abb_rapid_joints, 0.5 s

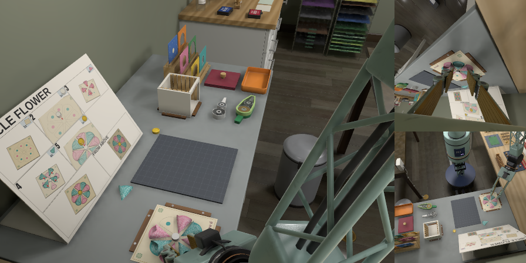R joints -32 49 114 95 -45 -24, 789 200 48, 50 -51 -70, 72 70 0, 45. Torso joints 152. Camera 656 559 666, 22 -75 -62, -96 -28 1
MoveAbsJ [-32.3,49.1,114.2,94.9,-44.6,-23.8], vmax, fine, tool0;
g_MoveTo 44.9;
Set_torso [152.3];

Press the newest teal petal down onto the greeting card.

MoveAbsJ [-35.6,54.3,111.9,90.7,-54.9,-17.0], vmax, fine, tool0;
